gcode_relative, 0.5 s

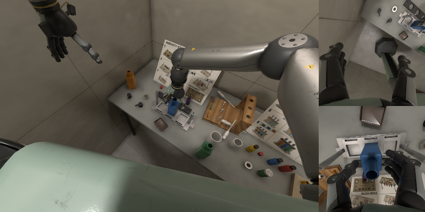R 544 15 131, 0 0 -100, 41 91 0, 66, tips 0 -42 145, 23 41 147, 0 41 147, -23 41 147. L 456 386 448, 0 0 -100, 0 -100 0, 126, tips 0 76 145, 23 -74 147, 0 -74 147, -23 -74 147. Base. Head 12 57. Camera 124 16 740, 53 11 -84, 20 -98 0

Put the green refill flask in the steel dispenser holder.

T1 G91 G1 X-21.0 Y-25.2 Z89.6 A0.0 B0.0 C0.0 S66.2
